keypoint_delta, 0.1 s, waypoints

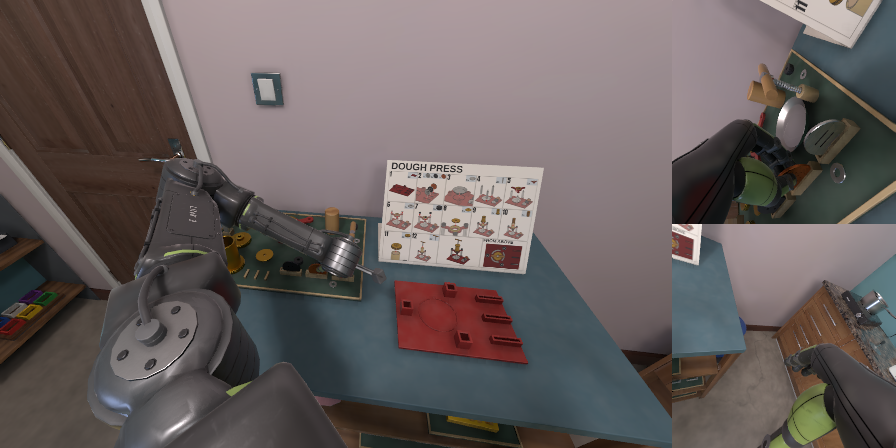R 497 323 -61, 0 100 0, 77 0 63, 96, tips 15 -12 123, 21 106 124, 4 106 125, -13 107 122, -28 104 102. L -43 523 479, -44 88 16, -18 9 -98, 0, tips 15 -41 124, 23 -54 125, 6 -54 125, -10 -40 63, -21 -39 57. Base. Head 51 38. Camera 574, 0 62 79, 100 0 0

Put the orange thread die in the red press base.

R500500499501500501501500501 L501486500t503476489i498512495m499511494r500500496l500500497 B501500499 E498500
